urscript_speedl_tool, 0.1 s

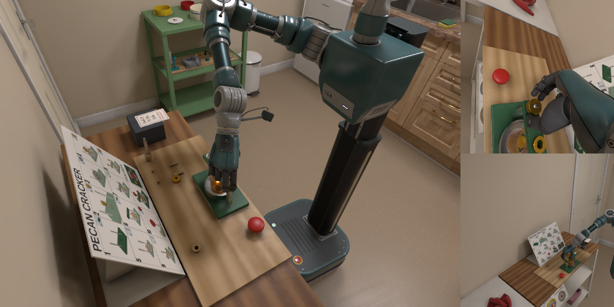R 10 613 518, -1 100 -1, -9 -1 -100, 35, tips 15 22 125, 24 72 126, 6 72 125, -10 40 66, -21 39 59. Base. Camera 746, 1 70 71, 100 -2 0

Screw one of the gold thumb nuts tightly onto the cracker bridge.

speedl(in_tool([0.000, 0.000, 0.000, 0.00, 0.01, 0.03]), a=5)
rq_move(193)
set_thumb([0.000, 0.000, 0.000])
set_index([0.004, -0.011, 0.000])
set_middle([0.000, 0.000, 0.000])
set_ring([0.000, 0.000, 0.000])
set_little([0.000, 0.000, 0.000])
set_base([0.000, 0.000, 0.00])
